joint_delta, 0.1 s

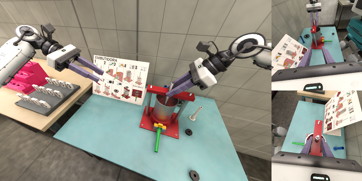R joints 106 61 -97 109 -64 63 -30, 470 -151 266, 16 56 -82, 96 -27 0, 37. L joints 72 51 -49 79 -55 92 -62, 499 182 328, -7 -82 -57, -100 9 0, 45. Torso joints 347. Base. Camera 153 2 561, 73 2 -68, 3 -100 0

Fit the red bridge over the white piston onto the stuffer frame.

R499500499501498498500525 B500500500
